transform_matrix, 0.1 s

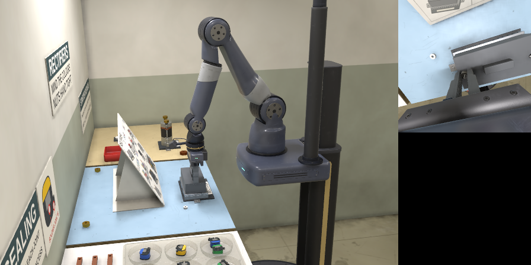R 354 40 81, 2 0 -100, 0 -100 0, 15. Base. Camera 560 1570 771, -14 -94 -31, -99 15 -2
matrix: 1.000 -0.003 0.015 0.354 -0.003 -1.000 0.002 0.040 0.015 -0.003 -1.000 0.081; gripper: 0.015
base: 0.000 0.000 0.000

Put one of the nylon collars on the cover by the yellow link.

matrix: 1.000 -0.003 0.015 0.354 -0.003 -1.000 0.004 0.040 0.015 -0.004 -1.000 0.081; gripper: 0.030
